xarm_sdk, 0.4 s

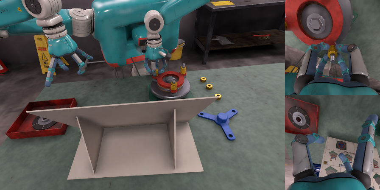R 326 -340 224, 0 0 -100, 75 66 0, 53, tips 0 -33 113, 92 0 112, 0 33 114, -96 0 108. L 292 -16 113, 0 0 -100, 84 -55 0, 26, tips 0 19 123, 19 0 123, 0 -20 123, -20 0 124. Base. Camera 854 -246 490, -74 21 -64, 34 94 -9
right.set_servo_cartesian([326.0, -339.6, 224.2, -179.9, -0.2, 131.5])
right.set_gripper_position(357)
right.move_thumb(0.0, -33.4, 113.5)
right.move_index(91.8, 0.0, 112.4)
right.move_middle(0.0, 33.0, 113.5)
right.move_ring(-96.4, 0.0, 108.4)
left.set_servo_cartesian([292.1, -15.5, 113.3, -179.8, 0.0, 57.0])
left.set_gripper_position(173)
left.move_thumb(0.0, 19.4, 122.8)
left.move_index(19.0, 0.0, 123.3)
left.move_middle(0.0, -19.6, 123.0)
left.move_ring(-19.6, 0.0, 123.6)
base.move(0.0, 0.0, 0.0)

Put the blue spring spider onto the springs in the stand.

right.set_servo_cartesian([326.1, -339.6, 224.2, -179.9, -0.2, 131.5])
right.move_thumb(0.0, -33.5, 113.5)
right.move_index(95.1, 0.0, 109.2)
right.move_middle(0.0, 33.7, 113.4)
right.move_ring(-95.7, 0.0, 108.6)
left.set_servo_cartesian([305.4, -7.1, 162.0, -179.8, 0.0, 56.9])
left.set_gripper_position(299)
left.move_thumb(0.0, 29.1, 122.8)
left.move_index(28.9, 0.0, 123.2)
left.move_middle(0.0, -28.6, 123.0)
left.move_ring(-29.6, 0.0, 122.6)
